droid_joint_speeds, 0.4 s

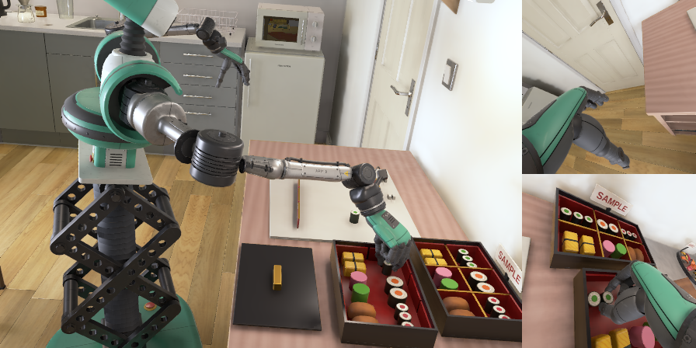R joints 84 73 -89 77 54 -62 71, 550 -575 37, 1 2 -100, 57 -82 -1, 8, tips 15 30 125, 15 63 126, 7 44 69, -9 41 60, -22 40 55. L joints 65 96 -42 132 75 -75 50, 423 339 211, 0 0 -100, -98 -18 0, 96, tips 15 12 123, 21 -106 124, 4 -106 125, -13 -107 122, -28 -104 102. Torso joints 252. Base. Camera -73 -1354 689, 32 85 -43, 95 -32 7

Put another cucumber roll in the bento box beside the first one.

[0.00, 0.00, 0.00, 0.00, 0.00, 0.00, 0.00, 0.89, -0.001, -0.015, 0.002, -0.002, 0.015, 0.003, 0.000, 0.000, 0.000, 0.000, 0.000, 0.000, 0.000, 0.000, 0.000, 0.00, 0.00, 0.00, 0.00, 0.00, 0.00, 0.00, 0.00, 0.000, 0.000, 0.000, 0.000, 0.000, 0.000, 0.000, 0.000, 0.000, 0.000, 0.000, 0.000, 0.000, 0.000, 0.000, 0.000, 0.000, 0.000, 0.000]
